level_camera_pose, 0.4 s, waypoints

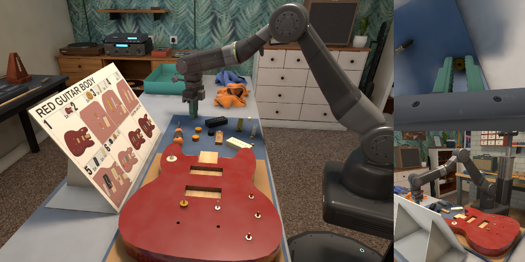R -14 447 985, 0 100 0, 42 0 91, 16. Camera 471, 0 47 88, 100 0 0
R497612496500600500542500591016

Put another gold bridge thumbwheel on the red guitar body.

R497600495500600500537500593000
